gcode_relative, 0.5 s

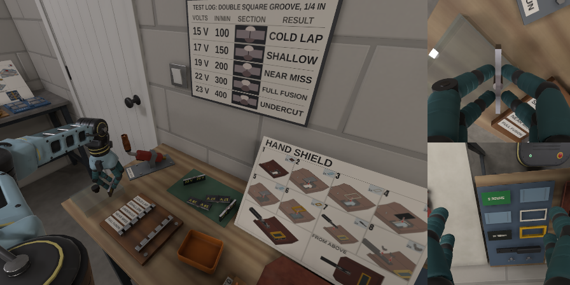R 275 -385 1116, 0 0 -100, 0 100 0, 112, tips 19 -66 131, 19 66 131, -19 66 131, -19 -66 131. L 298 690 883, 0 0 -100, 74 -67 0, 5, tips 19 10 131, 19 -12 131, -19 -12 131, -19 11 131. Base. Head 40 33. Camera 120 58 1407, 64 54 -55, 64 -77 0

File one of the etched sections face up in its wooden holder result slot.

T2 G91 G1 X0.1 Y0.0 Z-1.0 A-0.1 B0.1 C-0.1 S0.0
T2 M100 (thumb) 0.0 -10.0 -5.3
T2 M100 (index) 0.0 15.6 -7.7
T2 M100 (middle) 0.0 16.1 -8.3
T2 M100 (ring) 0.0 -15.1 -8.2
